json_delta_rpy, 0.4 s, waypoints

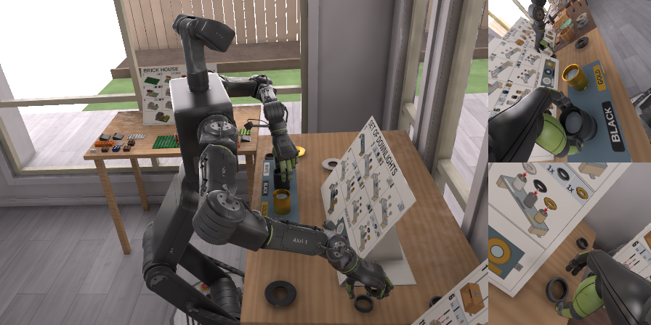R 343 -528 869, -1 0 -100, 98 -18 -1, 58, tips 15 10 124, 24 83 125, 6 83 125, -10 40 66, -21 39 60. L 269 -11 944, 0 2 -100, -8 100 2, 55, tips 15 -12 124, 24 -82 125, 6 -82 125, -10 -40 66, -21 -39 59. Base. Camera -52 -1200 1752, 13 84 -52, 98 -21 -8

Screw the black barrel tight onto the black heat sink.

{"right": {"position": {"x": -0.1, "y": -0.3, "z": -0.2}, "thumb": {"thumb_x": 0.1, "thumb_y": -0.2, "thumb_z": 0.0}, "index": {"index_x": 0.0, "index_y": 0.2, "index_z": 0.0}, "middle": {"middle_x": 0.0, "middle_y": 0.6, "middle_z": 0.0}, "ring": {"ring_x": 0.0, "ring_y": 0.0, "ring_z": 0.1}, "little": {"little_x": 0.3, "little_y": 0.0, "little_z": 0.1}}, "left": {"position": {"x": -0.4, "y": -1.2, "z": 0.7}, "rotation": {"roll": -0.3, "pitch": -0.3, "yaw": -16.8}, "grip": 0.39, "thumb": {"thumb_x": 0.5, "thumb_y": -12.0, "thumb_z": -1.0}, "index": {"index_x": -0.1, "index_y": 6.6, "index_z": -1.0}, "middle": {"middle_x": -0.1, "middle_y": 5.4, "middle_z": -0.9}, "ring": {"ring_x": 0.0, "ring_y": -1.0, "ring_z": -2.0}, "little": {"little_x": 0.0, "little_y": 0.0, "little_z": -2.0}}, "base": {"forward": -0.1, "left": 0.1, "turn_left": 0.0}}
